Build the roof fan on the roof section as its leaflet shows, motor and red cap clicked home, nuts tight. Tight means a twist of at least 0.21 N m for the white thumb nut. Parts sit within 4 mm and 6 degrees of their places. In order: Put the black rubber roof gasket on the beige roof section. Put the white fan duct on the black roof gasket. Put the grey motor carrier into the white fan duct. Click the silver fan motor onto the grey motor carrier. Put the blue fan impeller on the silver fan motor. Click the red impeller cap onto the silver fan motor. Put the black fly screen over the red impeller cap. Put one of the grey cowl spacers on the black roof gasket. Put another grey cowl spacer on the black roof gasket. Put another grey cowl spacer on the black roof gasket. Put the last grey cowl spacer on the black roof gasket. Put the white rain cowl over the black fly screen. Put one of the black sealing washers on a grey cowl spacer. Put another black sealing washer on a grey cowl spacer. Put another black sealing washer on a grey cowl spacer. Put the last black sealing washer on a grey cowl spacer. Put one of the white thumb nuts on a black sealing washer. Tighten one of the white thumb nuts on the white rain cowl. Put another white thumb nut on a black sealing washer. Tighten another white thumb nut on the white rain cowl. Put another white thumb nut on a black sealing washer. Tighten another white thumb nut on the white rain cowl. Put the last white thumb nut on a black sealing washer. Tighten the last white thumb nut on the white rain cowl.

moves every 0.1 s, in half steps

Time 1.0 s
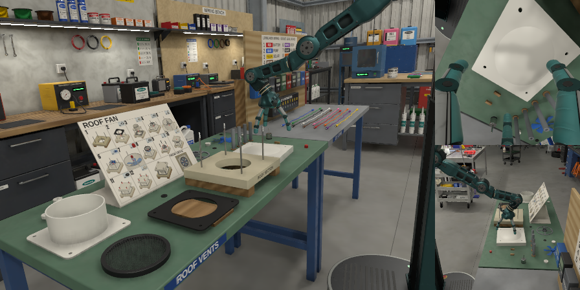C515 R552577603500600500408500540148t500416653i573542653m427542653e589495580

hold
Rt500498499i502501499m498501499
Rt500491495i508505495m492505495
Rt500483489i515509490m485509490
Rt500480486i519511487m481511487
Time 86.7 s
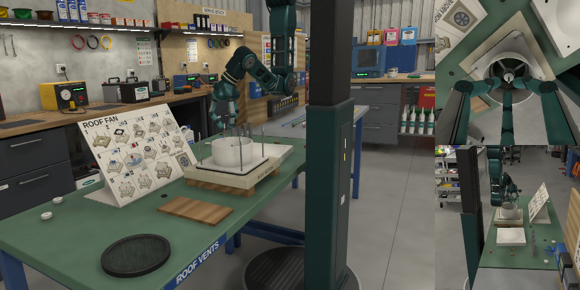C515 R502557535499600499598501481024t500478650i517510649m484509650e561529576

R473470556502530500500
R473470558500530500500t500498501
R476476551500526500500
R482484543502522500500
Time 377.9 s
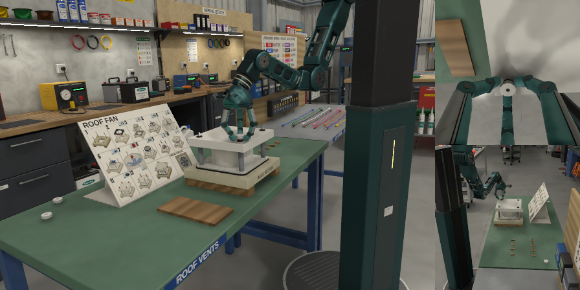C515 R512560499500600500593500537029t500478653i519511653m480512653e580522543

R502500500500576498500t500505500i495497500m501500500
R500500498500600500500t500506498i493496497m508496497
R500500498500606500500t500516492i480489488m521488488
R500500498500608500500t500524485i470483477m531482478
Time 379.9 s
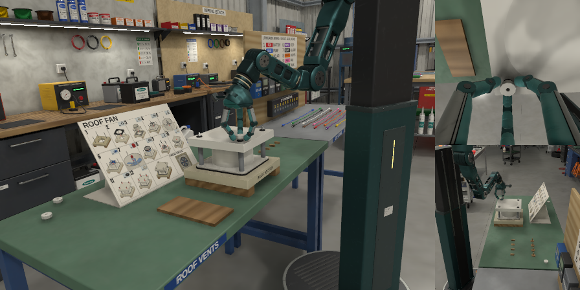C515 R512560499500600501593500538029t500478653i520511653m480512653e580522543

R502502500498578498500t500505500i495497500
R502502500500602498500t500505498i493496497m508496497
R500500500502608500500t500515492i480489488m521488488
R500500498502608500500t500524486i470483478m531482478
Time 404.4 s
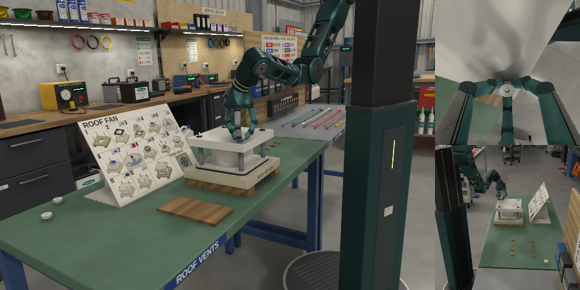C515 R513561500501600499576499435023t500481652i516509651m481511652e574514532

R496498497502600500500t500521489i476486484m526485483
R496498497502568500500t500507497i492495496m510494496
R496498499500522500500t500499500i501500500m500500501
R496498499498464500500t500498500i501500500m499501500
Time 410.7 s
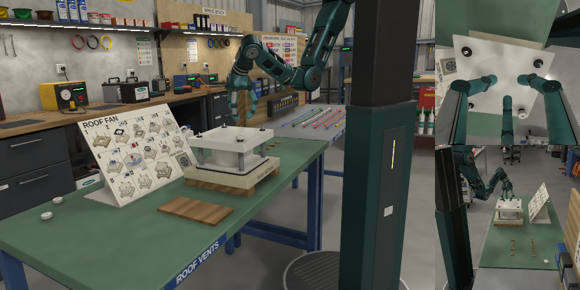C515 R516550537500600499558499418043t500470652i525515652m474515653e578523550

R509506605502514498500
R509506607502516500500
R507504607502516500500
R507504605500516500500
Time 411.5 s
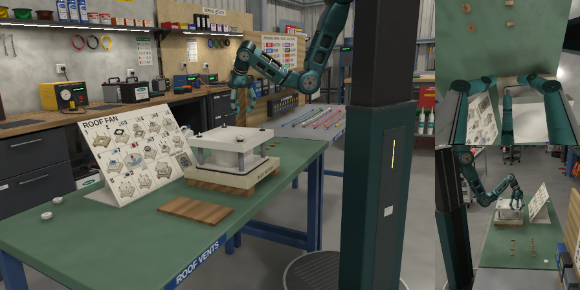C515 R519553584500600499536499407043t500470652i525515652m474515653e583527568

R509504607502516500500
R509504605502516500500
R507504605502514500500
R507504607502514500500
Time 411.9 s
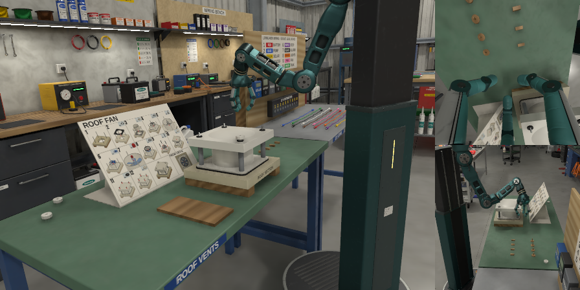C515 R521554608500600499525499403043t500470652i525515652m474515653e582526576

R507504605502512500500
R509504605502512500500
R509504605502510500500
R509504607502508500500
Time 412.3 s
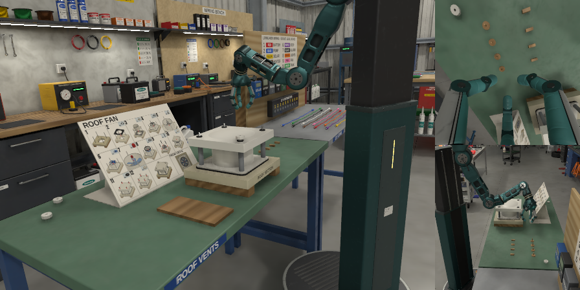C515 R523555631500600499516499401043t500470652i525515652m474515653e579523585

R507504607502508500500
R507504605502506500500
R507504605502504502500
R509504605502504500500
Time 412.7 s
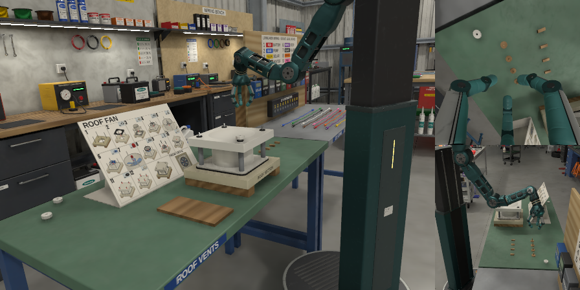C515 R525556655500600499512499401043t500470652i525515652m474515653e576518598

R509504605
R507504605
R506504601502500502500
R506504591
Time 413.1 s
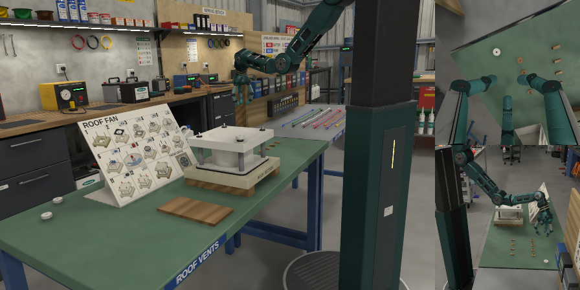C515 R527557678500600499510499401043t500470652i525515652m474515653e573507612

R504502568
R502500543
R500500520
hold
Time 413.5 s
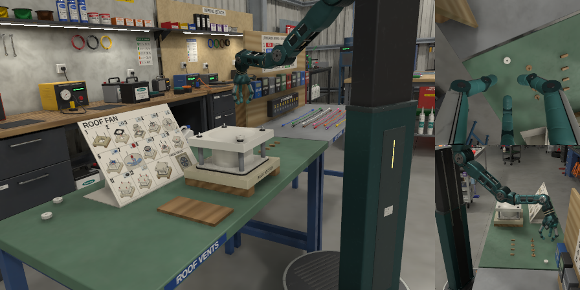C515 R528557689500600499510499401043t500470652i525515652m474515653e571500620

hold
R500500500
R500500500
R500502500
R500512500e500512502
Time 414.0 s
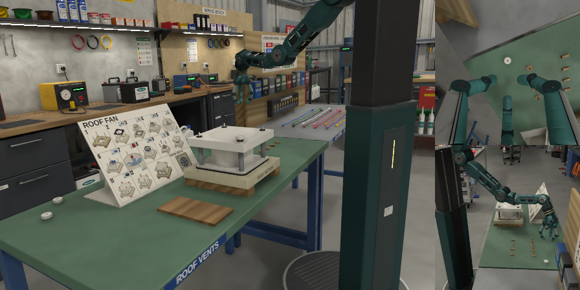C515 R528558689500600500510500401043t500470652i525515652m474515653e571500620

R500526500e500526502
R500538500e500536500
R500548500e500538500
R500546500e500538500
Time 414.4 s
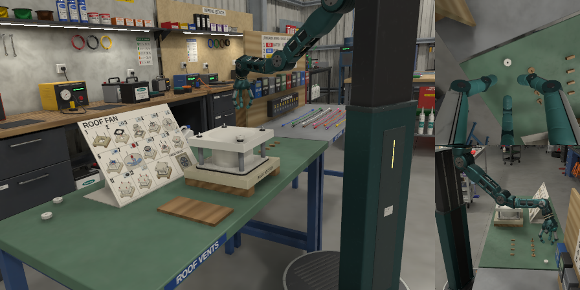C515 R528566689500600500510500401043t500470652i525515652m474515653e571507620

R500540500e500538502
R500536500500500500500e500538502
R500538500e500538500
R500538500e500538500
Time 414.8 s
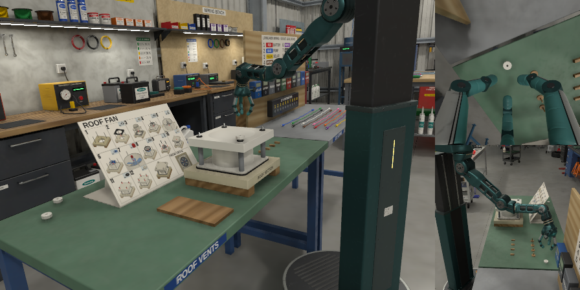C515 R528575689500600500511500401043t500470652i525515652m474515653e571515620

R500536500e500538500
R500536500e500538500
R500538500e500538500
R500538500e500538500
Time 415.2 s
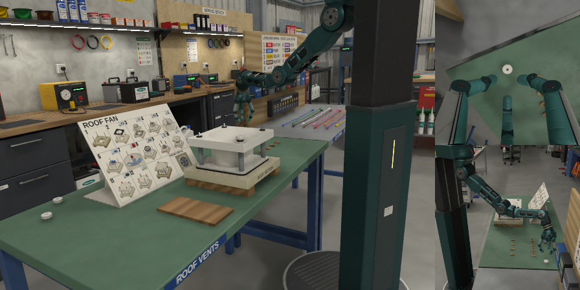C515 R528583689500600500511500401043t500470652i525515652m474515653e571524620

R500538500e500538500
R500536500e500538500
R500530500e500538500
R500518500e500532500
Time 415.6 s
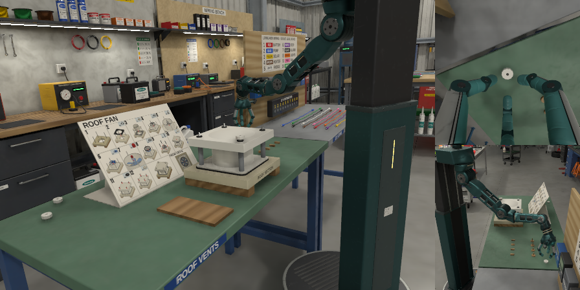C515 R528591689500600500510500401043t500470652i525515652m474515653e571532620

hold
hold
hold
hold
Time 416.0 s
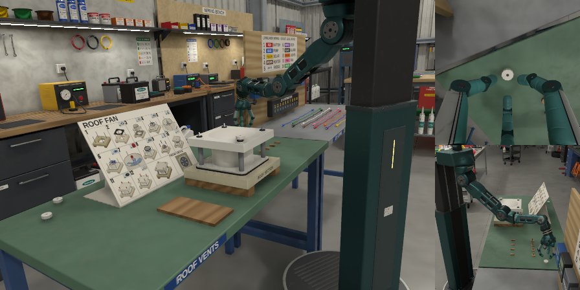C515 R528591689500600500511500401043t500470652i525515652m474515653e571534620

R500500500
R500500500500498500500
R500502500500492500500
R500504500500486500500
R500504500500480500500
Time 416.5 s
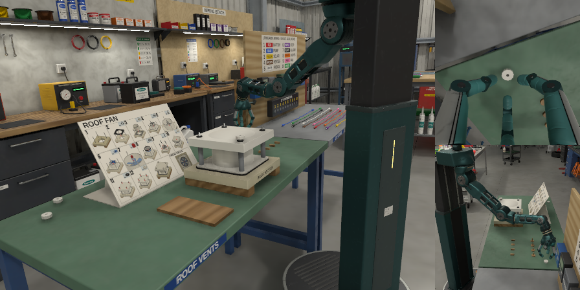C515 R528592689500600500516500401043t500470652i525515652m474515653e572535620

R502504500500476500500
R502504500500476500500
R502502502500480500500
R500502502500486500500
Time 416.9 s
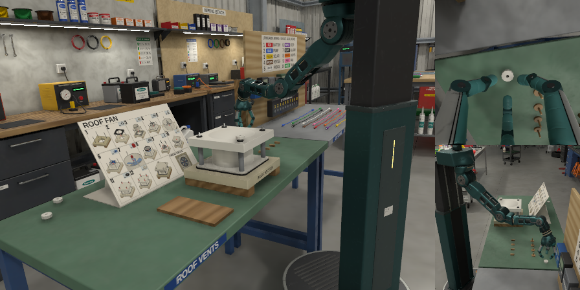C515 R528592689500600500531500405043t500470652i525515652m474515653e574536620

R500502500500490500500
hold
hold
R500500500
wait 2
R500500498
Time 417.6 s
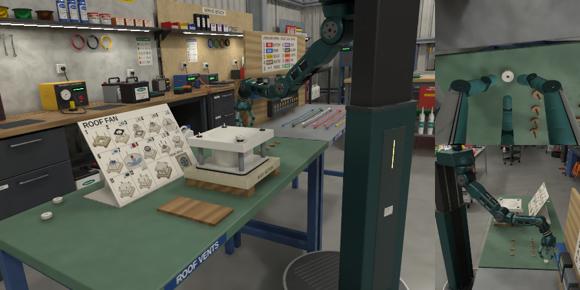C515 R528593689500600500537500407043t500470652i525515652m474515653e574536620

hold
hold
hold
R500516502
R500530502
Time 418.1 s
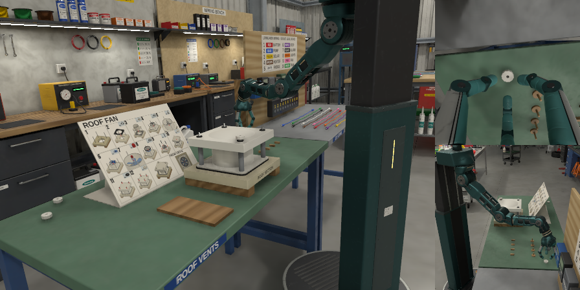C515 R528594689500600500537500407043t500470652i525515652m474515653e574536620

R502536502
R502538502
R500534502
R500526500
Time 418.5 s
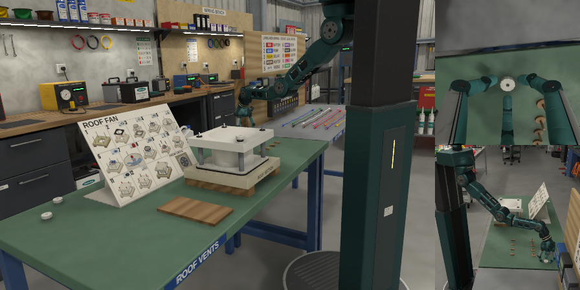C515 R528602689500600500537499407043t500470652i525515652m474515653e574535620

R500514500
hold
R500500500
Rt500502500i498499500m503499500
Rt500508500i493496500m507496500
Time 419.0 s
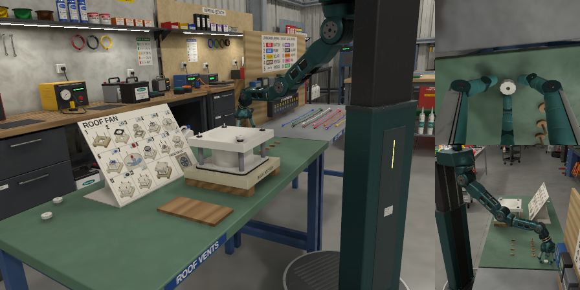C515 R528604689500600500537500407043t500470652i525515652m474515653e573535621

Rt500511500i490494500m510494500
Rt500506500i496498500m504497500
Rt500507498i490494496m510494496
Rt500516492i479488487m522487487
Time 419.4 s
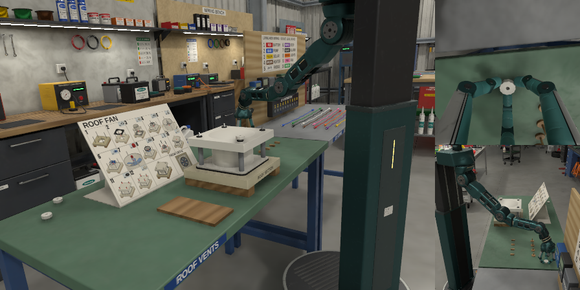C515 R528604689500600500537500407027t500479652i519511652m481511653e573535621

Rt500525485i468482477m532481476
Rt500526485i468482477m533481476
hold
Rm532482477
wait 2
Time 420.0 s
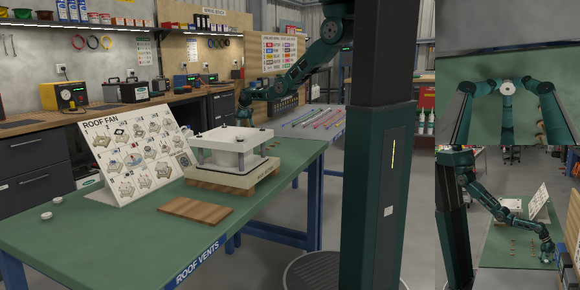C515 R528604689500600500537500407022t500481651i517510651m483510651e573535621

R500480500
R499458494
R491448470500498500500
R482446442500494500500
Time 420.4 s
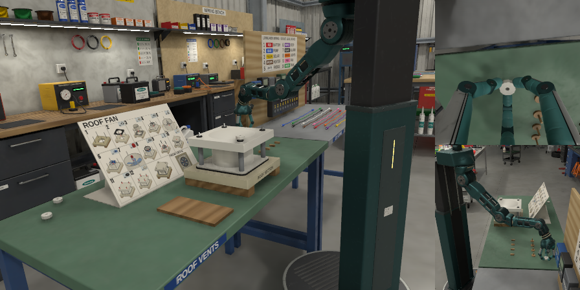C515 R528598688500600500537500407022t500481651i517510651m483510651e574538618

R476454418500492500500
R475462406500492500500
R473468402498490500500
R471468401498488500500
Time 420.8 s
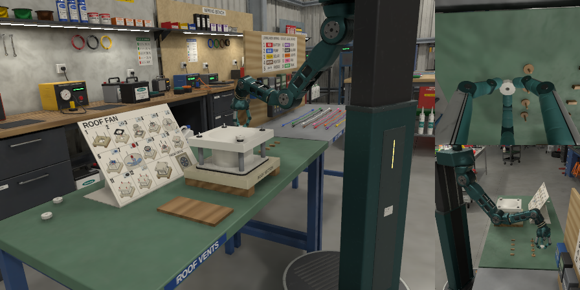C515 R522587667499600501544501410022t500481651i517510651m483510651e575547606

R471468403498488498500
R471466401498486498500
R471466401498486500500
R471466401498486500500
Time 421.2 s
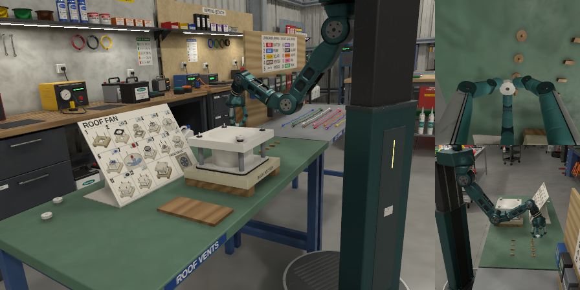C515 R516580646499600501552501415022t500481651i517510651m483510651e574551596

R471468403498484500500
R471468403498484500500
R471466403498484498500
R471466401498484498500
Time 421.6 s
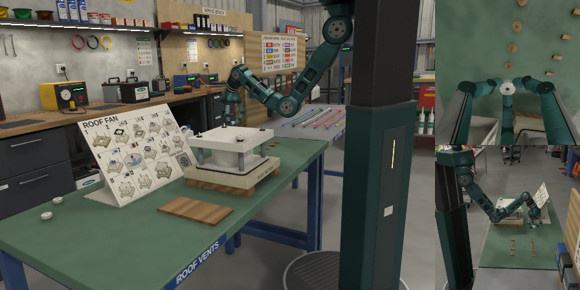C515 R509572624500600500562501422022t500481651i517510651m483510651e570552587

R471466403498482500500
R471466403498482500500
R473466404500482500500
R473466404500482500500
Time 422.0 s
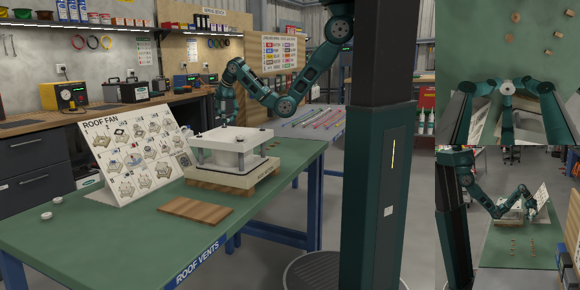C515 R503565603500600501572501431022t500481651i517510651m483510651e565551579

R473466404498482500500
R471466403498482500500
R471468403498482500500
R473468404500482500500
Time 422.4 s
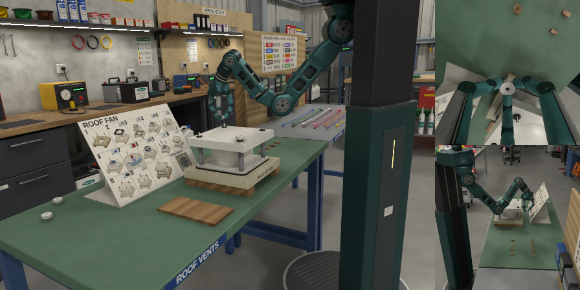C515 R497558581500600500581500441022t500481651i517510651m483510651e558546569

R473474402500484500500
R471482401498484500500
R472486399498484500500
R472488399500484500500
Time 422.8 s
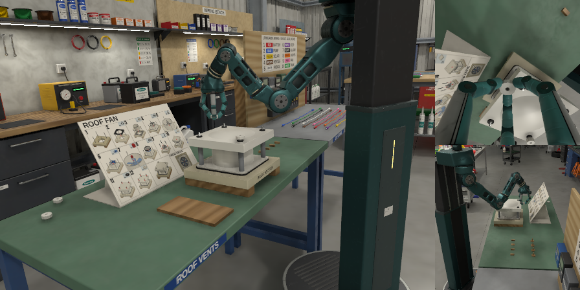C515 R491553559500600500588500452022t500481651i517510651m483510651e553541558

R470490397500484502500
R470490397498486502500
R472490399498488500500
R471490401500488500500
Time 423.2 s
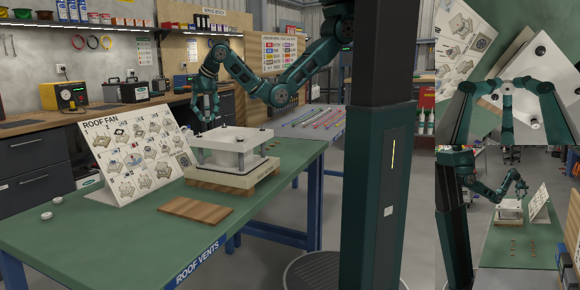C515 R484551537501600500592500462022t500481651i517510651m483510651e549534546

R473494406500488502500
R477502416498490502500
R486516445
R493526474500498502500
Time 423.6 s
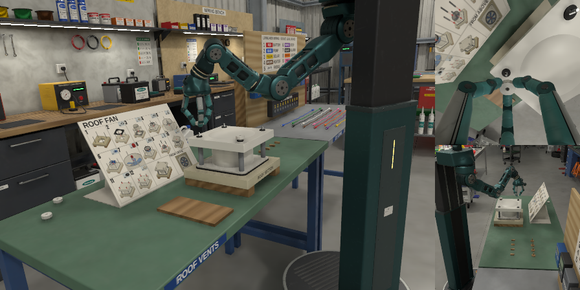C515 R479552519501600500595499468022t500481651i517510651m483510651e548527537

R497518493
hold
hold
hold
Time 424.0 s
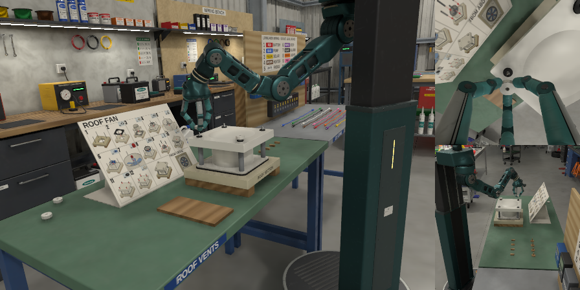C515 R479554518500600500595500469022t500481651i517510651m483510651e548528537

hold
R501502506
R500504510498500500500
R500504512
R498504512
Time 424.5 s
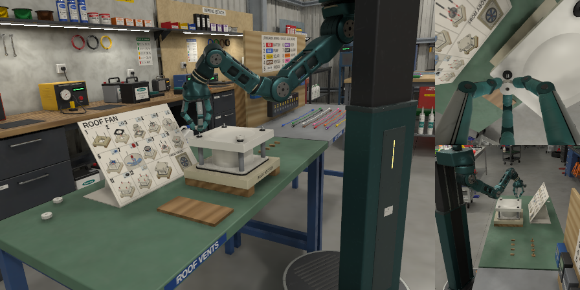C515 R479555520500600499595500469022t500481651i517510651m483510651e548529538

R498504510
R498502510498500502500
R501504508
R501508504500500500500
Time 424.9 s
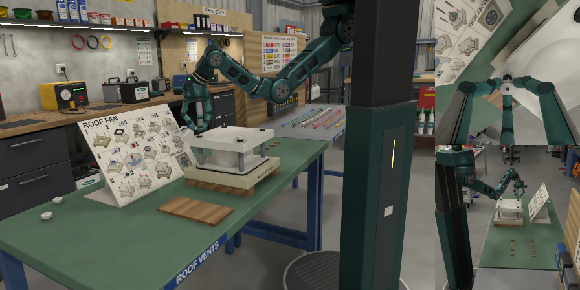C515 R478556522499600498595500469022t500481651i517510651m483510651e549530540

R500512500
R500512500
R500512500
R500510500
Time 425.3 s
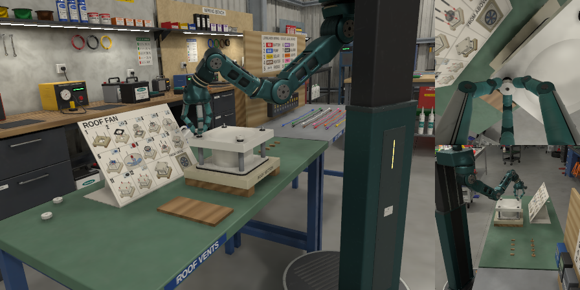C515 R478558522499600499595500469022t500481651i517510651m483510651e549531540

R500510500
R502510500
R502512500
hold
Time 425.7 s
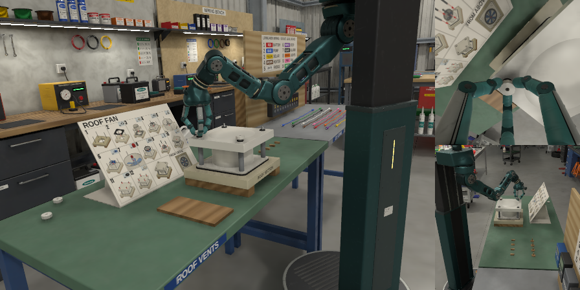C515 R478560522499600498595501469022t500481651i517510651m483510651e550532540

R500500500
Ri470482479
hold
hold
hold
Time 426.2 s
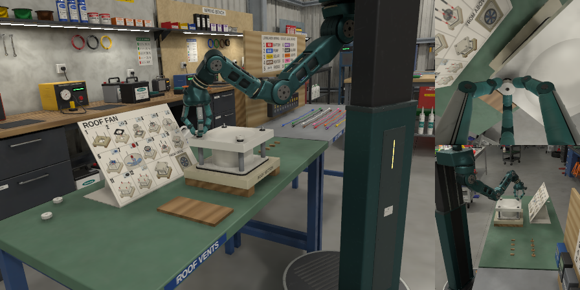C515 R478559522499600499595500469022t500481651i517510651m483510651e550532540

hold
R502502502500546500500
R502502500500590500500
R500502500500606498500
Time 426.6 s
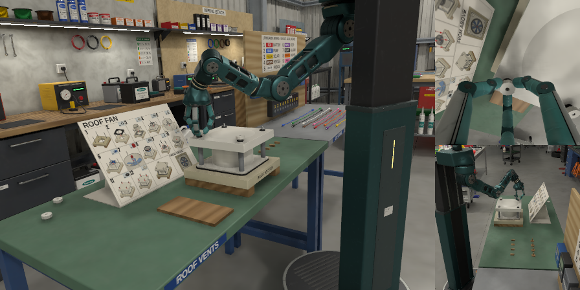C515 R478559522499600498579500439022t500481651i517510651m483510651e548528537

R500502500500606498500
R500502500500598500500
R500502500502590500500
R500500500502570500500t500513494i484490491m517490491
